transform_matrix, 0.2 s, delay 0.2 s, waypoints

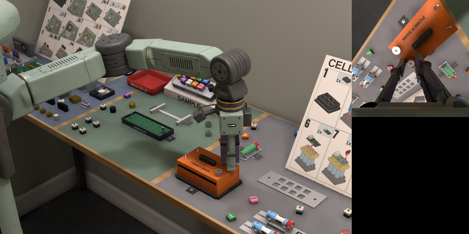R 448 -532 73, 0 0 -100, 91 42 0, 24. Base. Camera -648 -953 856, 78 40 -49, 43 -90 -5
matrix: -0.423 0.906 -0.001 0.448 0.906 0.423 -0.001 -0.532 -0.001 -0.001 -1.000 0.073; gripper: 0.024
base: 0.000 0.000 0.000

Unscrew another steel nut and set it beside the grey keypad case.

matrix: -0.330 0.944 -0.001 0.449 0.944 0.330 -0.002 -0.532 -0.002 -0.002 -1.000 0.074; gripper: 0.008
